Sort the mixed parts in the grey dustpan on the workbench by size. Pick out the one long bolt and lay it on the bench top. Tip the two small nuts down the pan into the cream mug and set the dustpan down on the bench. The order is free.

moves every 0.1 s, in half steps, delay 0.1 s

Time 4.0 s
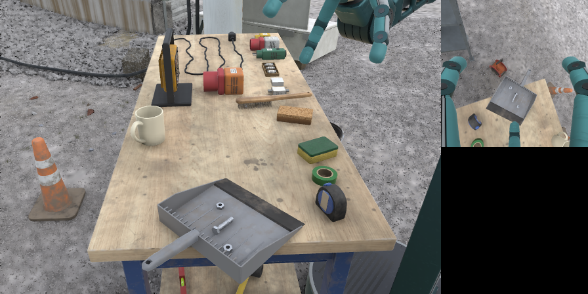C533 R536538381458576450423500564148t500416653i573542653m427542653e575547446

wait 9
R500502500500502500500
R495514495503510495500t500506500i495497500m505497500
R491532490505522488500t500512500i490494500m510494500
R487554483507536481500t500511500i490494500m510494500
R484572480510548478500t500509500i491495500m509495500
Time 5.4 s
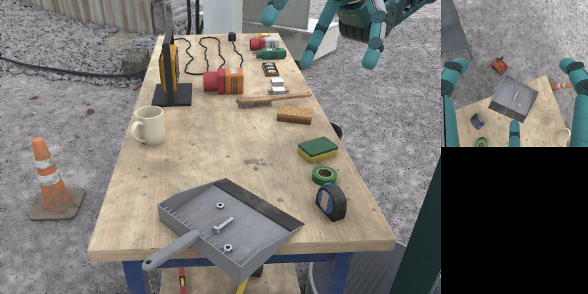C533 R535541380458578454428502569139t500422653i567539653m433539653e576548445

R482586480513556480500t500506500i491495500m509495500
R484594482513560482500t500505500i491495500m509495500
R489600484513564486500t500505500i491495500m509495500
R492604486510566493500t500507500i491495500m509495500
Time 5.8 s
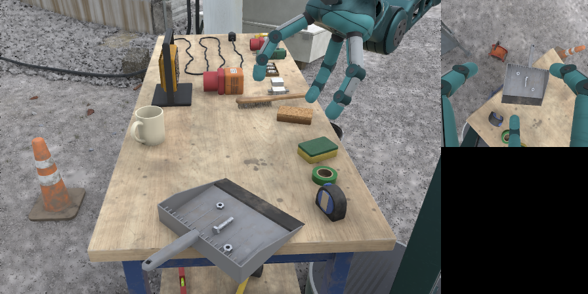C533 R531558376458588478459504591114t500433653i555532653m445532653e582552441

R495606489510564499500t500508500i490494500m510494500
R497606490510562506500t500508500i490494500m510494500
R502600491506558515500t500508500i496498500m504498500
R506588490504548522500t500508500i496498500m504498500
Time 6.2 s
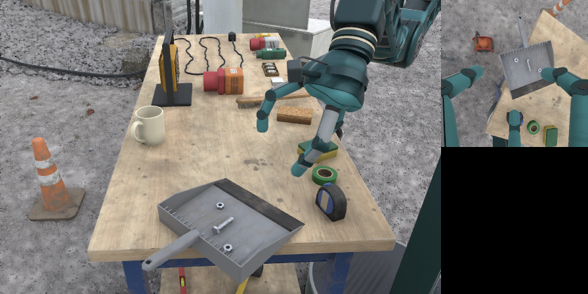C533 R530580375457590505504497600090t500442653i544525653m456525653e590558437

R508568491502534522500t500508500
R507544494501520518500t500501499i495497499m505497499
R505522496t500511498i483490496m517490496
Rt500501500i499499500m501499500
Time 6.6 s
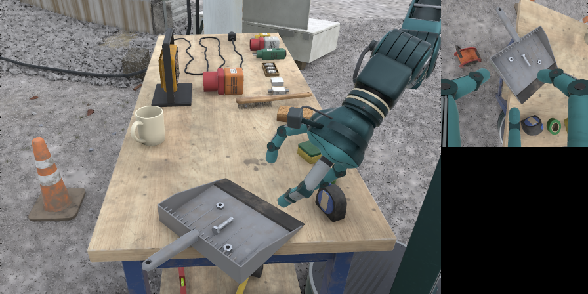C533 R531595373448583519531497595078t500450653i540523653m460523653e598563434

Rt500502501i505503501m495503501
Rt500498501
R500500500
R500510500i501501500m499501500e500510500
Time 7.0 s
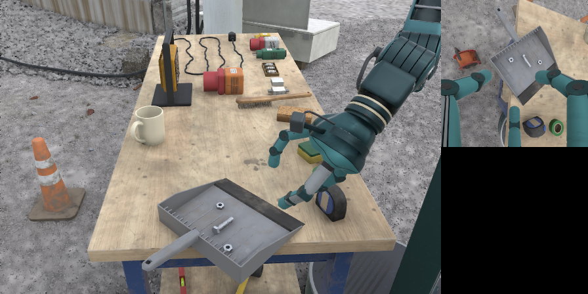C533 R531595373448583520531497595074t500453653i539522653m461522653e599563434

R500526500e500526500
R501542502500502500500e500542500
R498552501e501548502
R500556500e501550502
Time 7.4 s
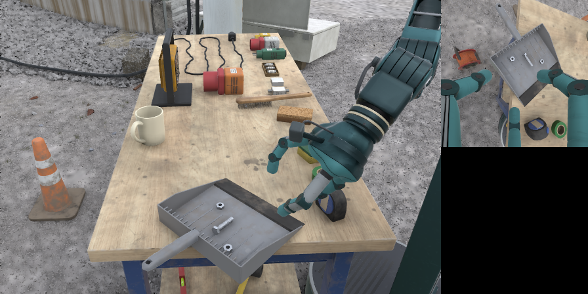C533 R531601373448583520532497595076t500453653i540523653m460523653e599568434

R500552500e501548502
R502542499e500546500
R500530500e499540498
Re500520500
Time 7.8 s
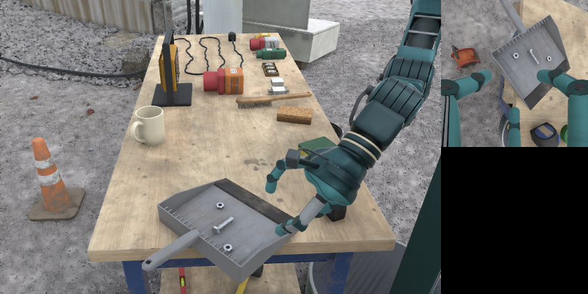C533 R531611373448583520532497595076t500453653i540523653m460523653e599578434

hold
R500496500
hold
hold
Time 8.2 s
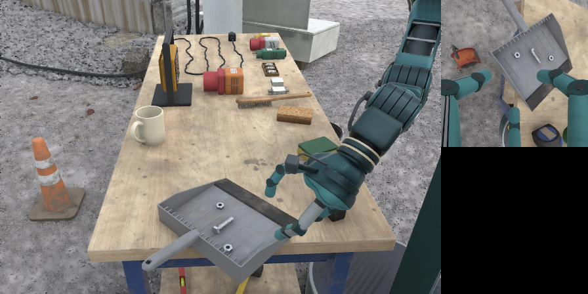C533 R531613373448583520532497595076t500453653i540523653m460523653e599580434

R495520504
R487542506
R479566508
R475578507
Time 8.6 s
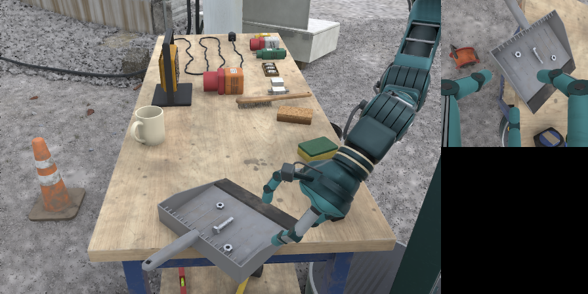C533 R529618374448583520532497595076t500453653i540523653m460523653e598582434

R474580510
R474570510
R479552508
R485536504
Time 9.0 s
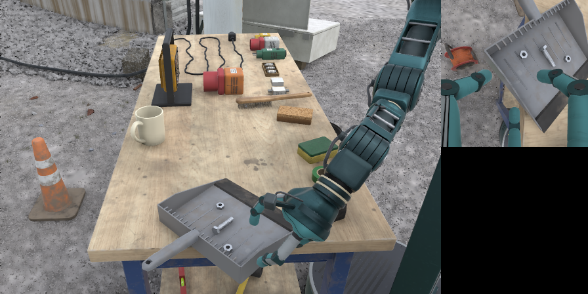C533 R524634376448583521532497595076t500453653i540523653m460523653e596582436

R488524503
R492516502
R496510501
hold
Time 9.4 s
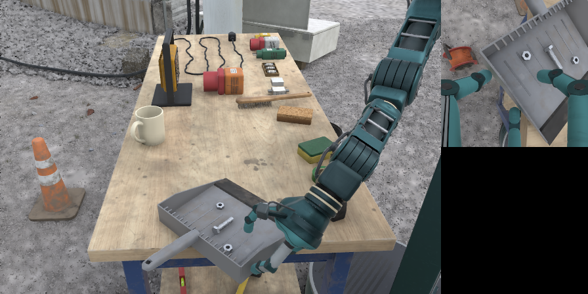C533 R522639377448583520532497595076t500453653i540523653m460523653e594578435

hold
hold
Rt500511500i490494500m510494500
Rt500512500i492495503
Ri483490496
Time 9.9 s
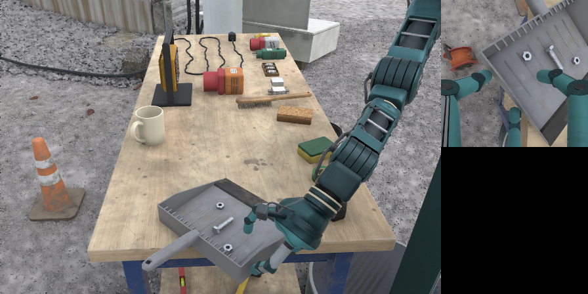C533 R521639376448583520532497595072t500456653i538522653m462522653e593577435

Ri482489494m505497499
Ri482490493m505497499
Ri483490491m505497499
Ri484491490
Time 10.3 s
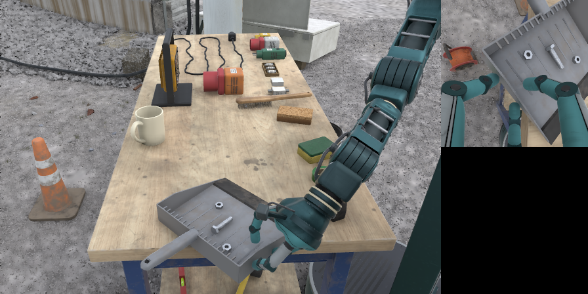C533 R521639376448583520532497595044t500465653i518510648m470517652e593577435

Ri485492491m502499500
Ri486492490m499500500
Ri486492488m497501500
R500500500501498502500m496502501
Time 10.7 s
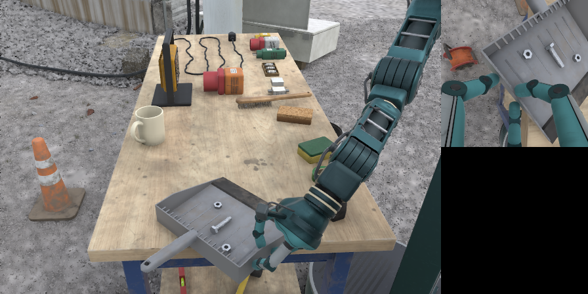C533 R521639376448583520533498595034t500465653i507504643m471517652e593577435

Rt500500499m496502501
hold
R501498502t500501499m501500501
R500498506
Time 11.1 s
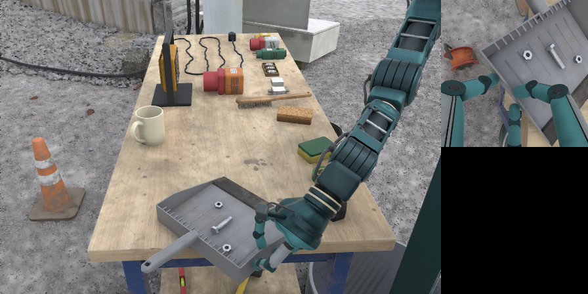C533 R521639376448583519532498595038t500465652i506504642m467519653e594578436

R501498512501498502500
R502500520501496502500
R504500528502494501500
R504500543502492501500
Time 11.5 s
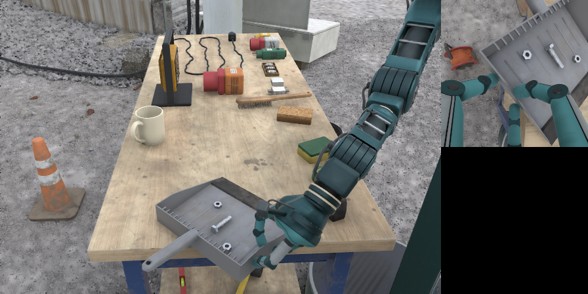C533 R522639378447583518530498595038t500464652i506504642m466519654e595585439

R505500555502490501500
R505502567501486502500
R507502577500484500500
R508502587502484501500t500501501m506497497
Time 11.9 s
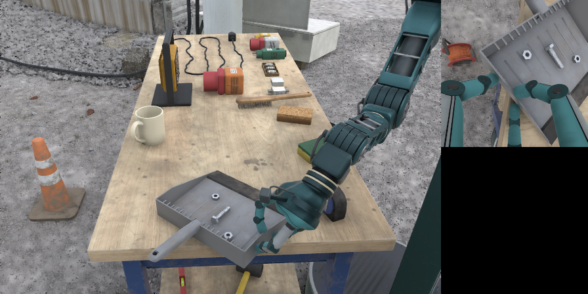C533 R523639388446583514523498597038t500464652i506504642m466519654e598600449

R508502593502482501500t500502502m509495497
R506502594502482501500t500503502m511494496
R503502593502482501500t500504501m513492495
R504502586502484501500t500505500m515491495
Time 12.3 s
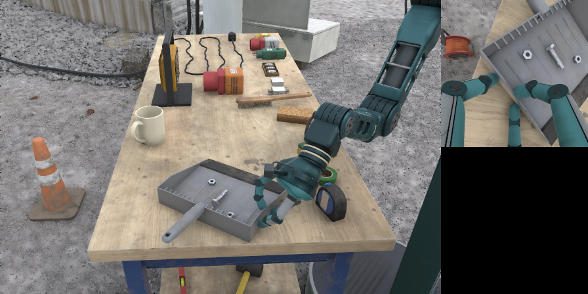C533 R525639407444583506509499600037t500464654i506504642m467519652e602614464

R503502576502486501500t500505498m515491496
R502502558502488501500
R501502541502492501500
R500500521502496501500
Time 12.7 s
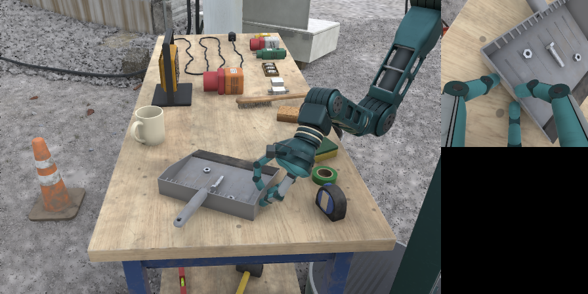C533 R526639422444583500498499600033t500467653i508505642m473515651e604620475

hold
R500500500
hold
Rt500489500i504502501m490506500
Rt500479500i508505499m488507500
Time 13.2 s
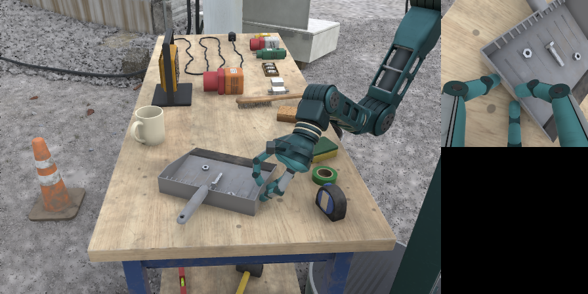C533 R526639425444583500496498600032t500467653i508505643m474515651e605621477

Rt500478499i509505500m487508500
Rt500489499i512507503m486508500
Rt500503500i517510507m492504501
R500502500t500508500i517510506m491505502
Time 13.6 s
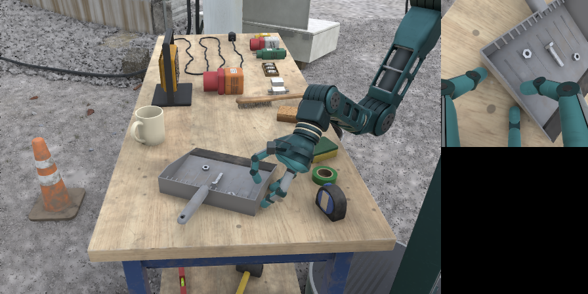C533 R526639425444583500496498600062t500445652i517510643m462522650e605621477

Rt500507500i516509503m491505502
Rt500504500i512507501m492505502
Rm492505502
Rm492505502
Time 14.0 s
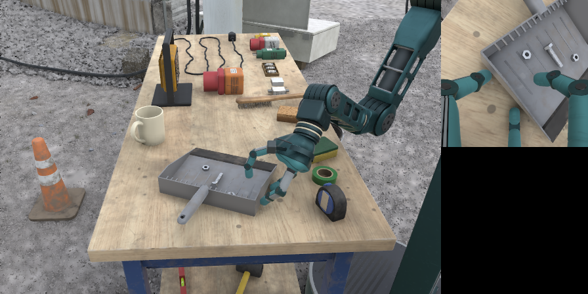C533 R526638425443582500496498600073t500453652i536521649m460523651e605621477

hold
Rm491505502
Rm490506501
R501504502t500503498i494496496m504498496
R509490504t500508492i489493489m509495489
R520468503t500511487i486492488m512493485
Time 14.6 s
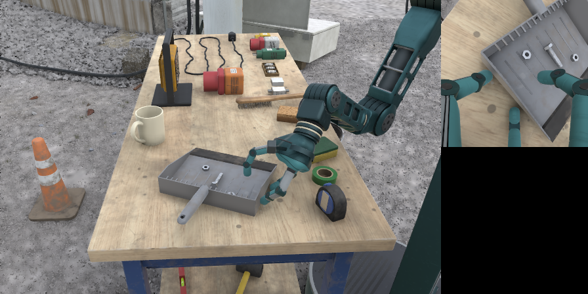C533 R526638425443583500496497600074t500455652i539522648m461523652e605621477

R529438500t500511487i489494492m510494489
R528422503503498503500t500510492i497498497m508495494
R508422512515488517500i497498499m503498498
R482434524527476530500m503498499
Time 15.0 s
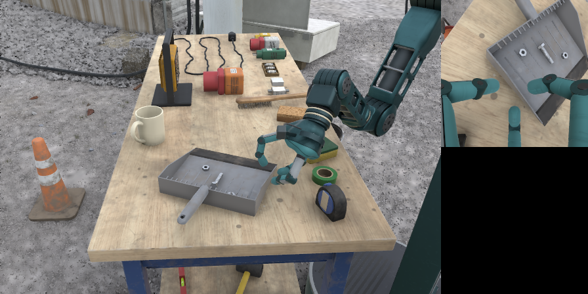C533 R531628425443582500496497600043t500469638i525514637m474515637e604620475

R463446529534468538500t500501501i497498499m503498499
R454456530539466541500i489493494m512493494
R458458527541464540500t500499499i499500500m501500500
R462460521543464540500t500501499
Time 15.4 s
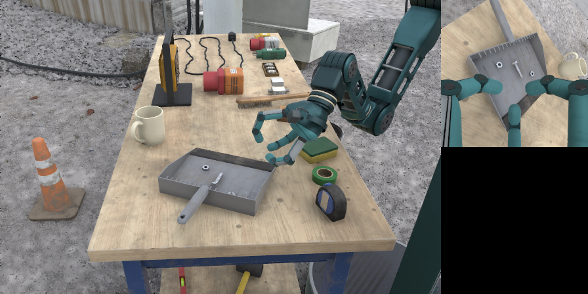C533 R524615431424565503480472594033t500473638i520512635m480512635e602619474

R465460516544462539500t500501499i505503503
R470460513544462537500m497502501
R477462508545460535500
R481466505547460532500
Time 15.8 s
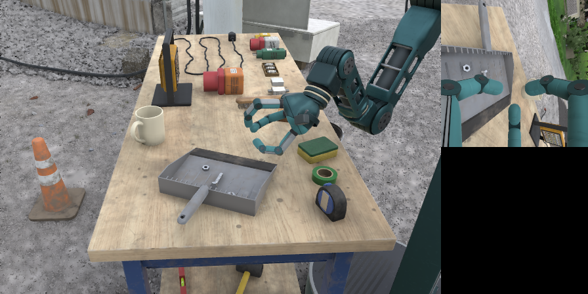C533 R517606434409541497469438572035t500473637i522513636m478513636e601619475

R483470499547460532500
R485472492546460531500
R488480487547460528500
R487484485549458526500
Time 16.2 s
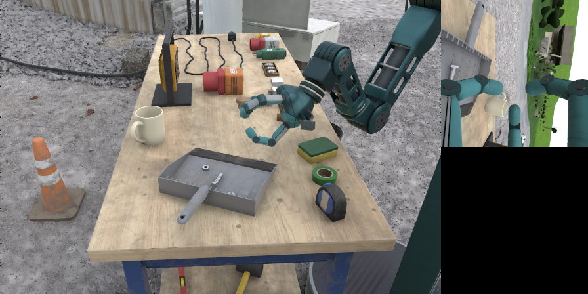C533 R513599434405523480471412538036t500474637i522513636m477513636e600618476

R488490480550458523500
R488494479550458523500
R489502476550456521500
R489506476551456519500
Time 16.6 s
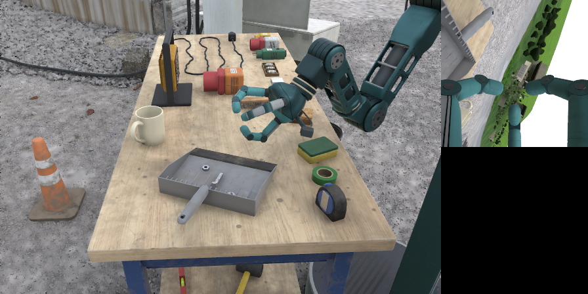C533 R511597429410517459482402497036t500474637i522513636m477513636e597617476

R491510476552456516500
R491516476552456514500
R490520478551456512500
R488524480551456511500
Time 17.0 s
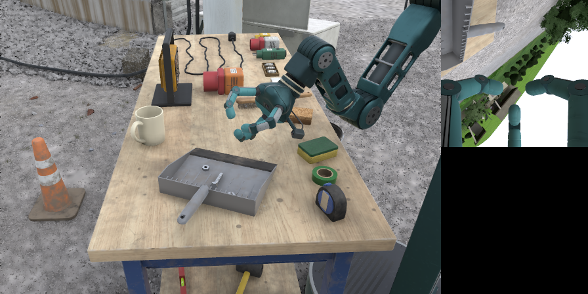C533 R509599424424526440501409459036t500474637i522513636m477513636e593614475

R489526484552456508500
R488528489552454506500
R488528493552454506500
R487530498551454504500
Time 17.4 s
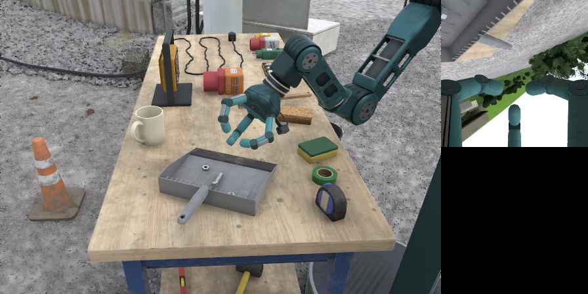C533 R507605420443546432524430433036t500474637i522513636m477513636e588609472

R488530503552456502500
R488528508552456502500
R489524513552454500500
R488522518553454497500
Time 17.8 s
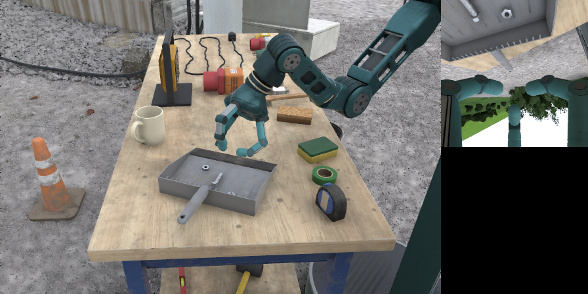C533 R504612421463569438549458424036t500474637i522513636m477513636e581602469

R489518526553454495500
R490514532551454496500
R491508540550456494500
R489504543552456492500
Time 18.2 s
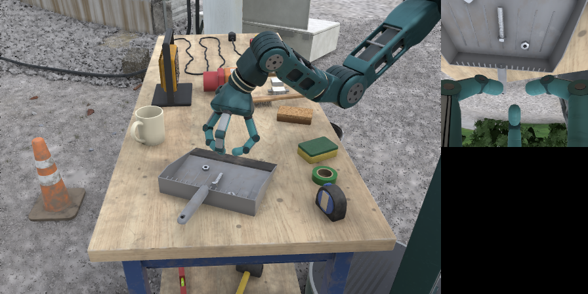C533 R503617426483590459573484434036t500474637i522513636m477513636e576593466

R490498544550458492500
R491496542543462492500
R493494533533470493500
R494494524524480495500
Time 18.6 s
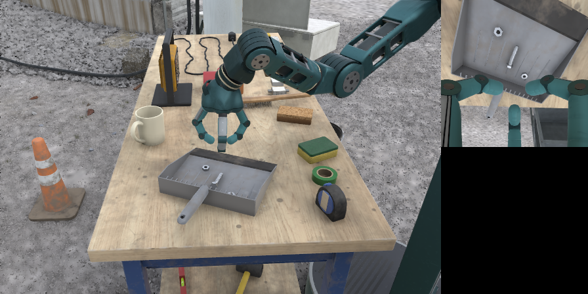C533 R501617436497599489589498455036t500474637i522513636m477513636e571585464

R498496513512490499500
hold
hold
R499518498500498500500
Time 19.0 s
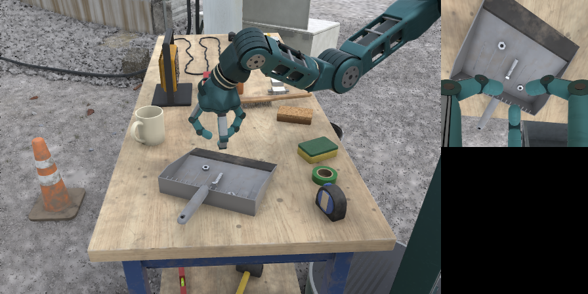C533 R500616440500600500593500464036t500474637i522513636m477513636e570582463

R499540496
R498564494500496500500
R498578492500494500500
R498586492500494500500
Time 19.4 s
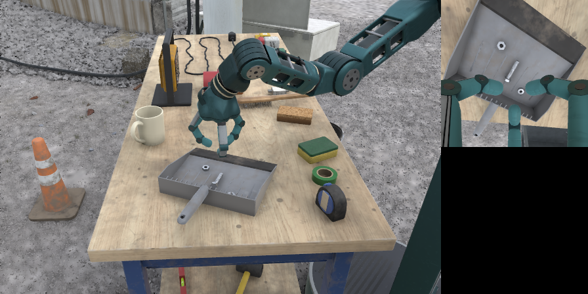C533 R500624439500600500594500465036t500474637i522513636m477513636e571585464

R498582492498496501500
R499572496
R500560500500498500500
R501546502
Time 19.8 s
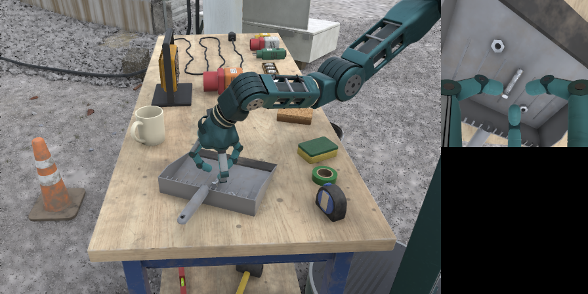C533 R500640437500600500595500468036t500474637i522513636m477513636e573588464

R500530500
R500514500
R500504500
hold
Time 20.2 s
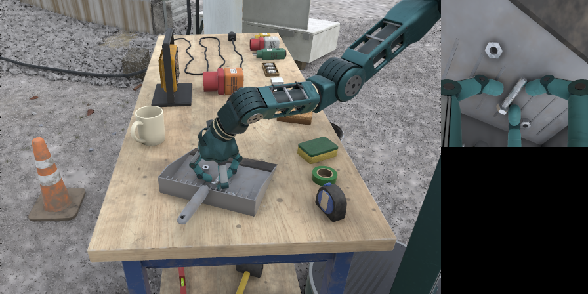C533 R499647438500600500595500469036t500474636i522513636m477513636e573589464

R500504500500500500500
Rt500503500i498499500m502499500
Rt500505500i496498500m504498500
Rt500505500
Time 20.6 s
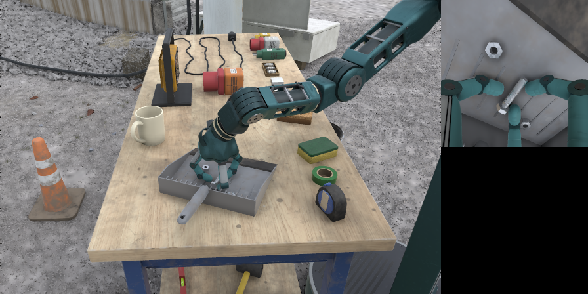C533 R499647437500600500595500469033t500476636i521512636m478513636e573589464

Ri496498501m504498501
Rt500503501i496498501m504498501
Ri496498501m504498501
Rt500503500i496498500m504498500
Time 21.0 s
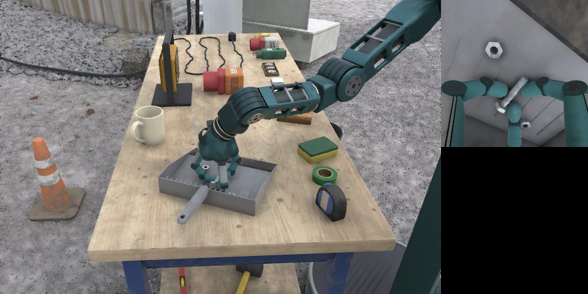C533 R499647437500600500595500469022t500481636i517510636m483510636e573589464

Rt500504500i496498500m504498500
Rt500504500i496498500m504498500
Rt500498500i496498500m504498500
Ri496498500m504498500
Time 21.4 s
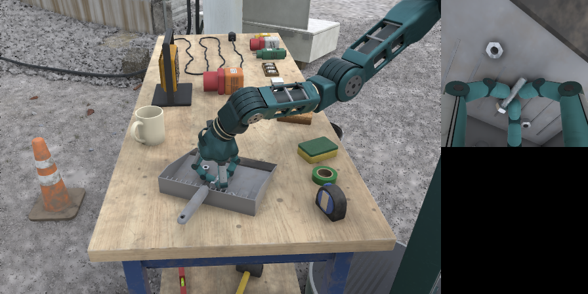C533 R499647437500600500595500469014t500484637i513508636m487507636e573589464

Ri496498500m504498500
Ri496498500m504498500
Ri496498500m504498500
Ri496498500m500500501
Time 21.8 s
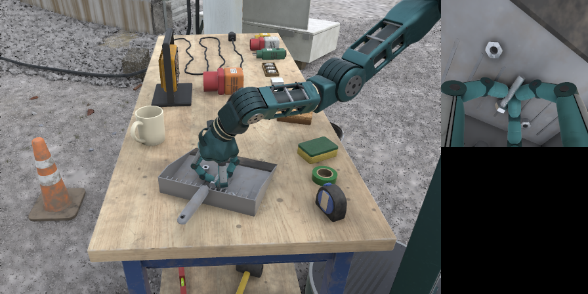C533 R499647437500600500595500469010t500481636i509505636m492505636e573589464

Ri496498500
Rt500502500i499500500m501500500
Rt500504499i498499498m503498498
Rt500506498i495497496m506496496
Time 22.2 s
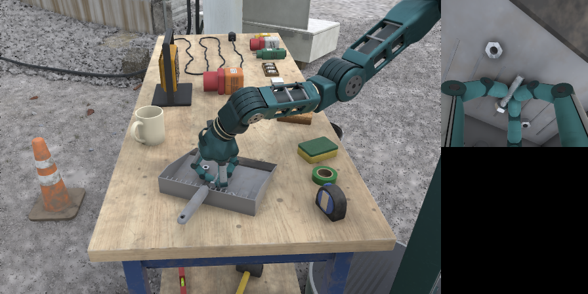C533 R499647437500600500595500469008t500481636i507504636m492505636e573589464

Rt500506497i494496495m507496495
R502502499
R502494499i493496495m508496495
R502486499
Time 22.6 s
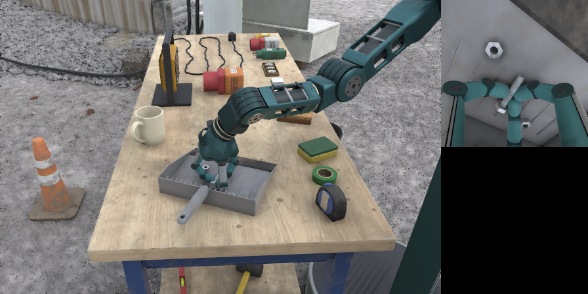C533 R499647437500600500595500469007t500482636i507504636m492504636e573589464

R500472500
R501462502
R501446502
R501438502
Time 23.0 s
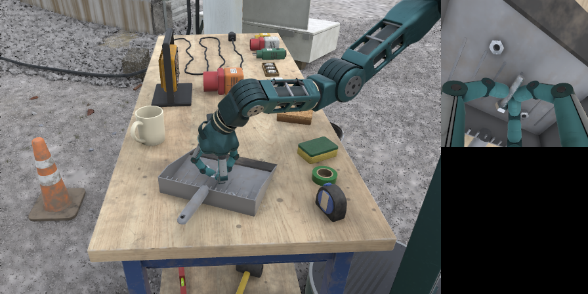C533 R500641437500600500595500469006t500482636i506504636m493504636e574589464

R500444500
R500460500
R500478500
R500490500t500505497
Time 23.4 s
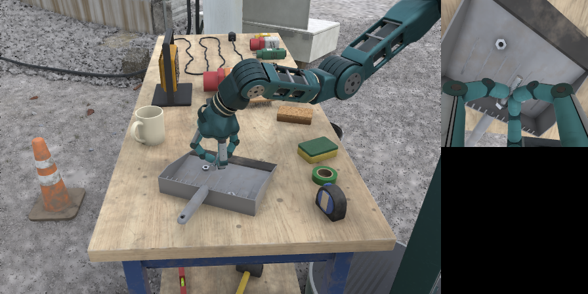C533 R500631437500600500595500469005t500482636i506504636m494504636e573587464

R500498500
hold
hold
R510494491500496500500
R524486476500488500500
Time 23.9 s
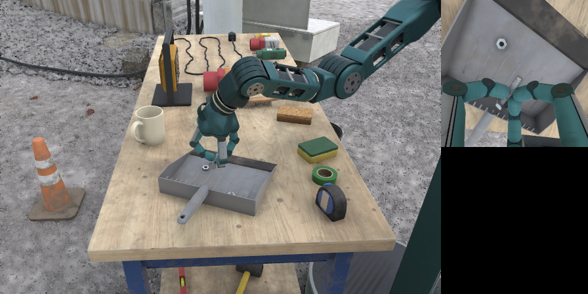C533 R500630437500600500595500469005t500483636i506504636m494504636e572586464

R547478460499478498500
R564472447499470498500
R575474441499464498500
R581482440499460498500
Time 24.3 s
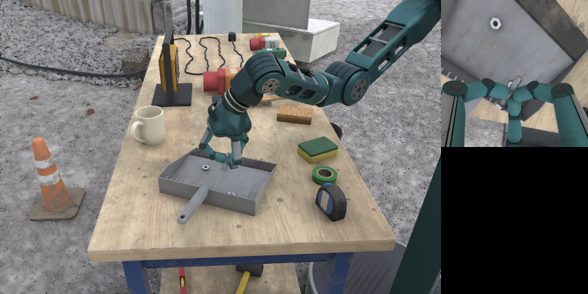C533 R508626430500600500598500483005t500483636i506504636m494504636e577590461

R582494444499460498500
R580508446500460500500
R578522447500460500500
R580536446500460500500
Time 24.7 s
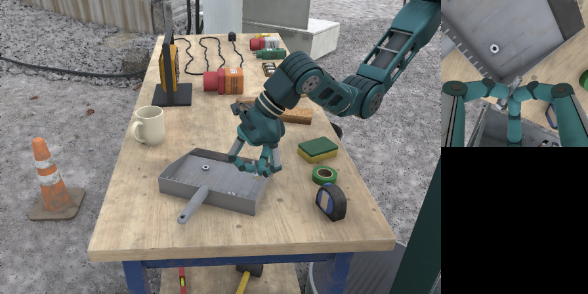C533 R524625418500600500599500511005t500483636i506504636m494504636e586598457

R568550454500466500500
R551564467500476500500
R529572484500486500500
R511574495
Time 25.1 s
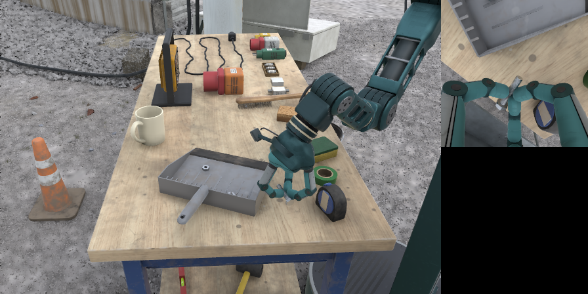C533 R538634408500600501594500535005t500483636i506504636m494504636e596606457

R502560499
R500542500
R500520500498500501500
Rt500505498
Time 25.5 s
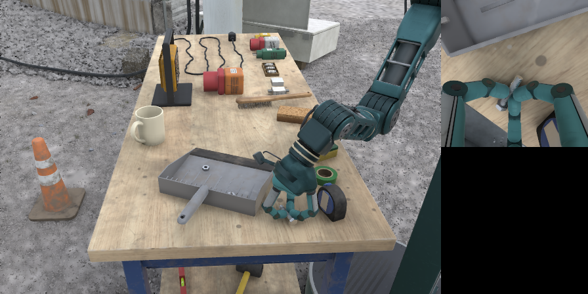C533 R540647407500600500593500537005t500483635i506504636m494504636e599609459

R501506502
hold
Ri495497496m505497496
Rt500502499i497499498m503499498
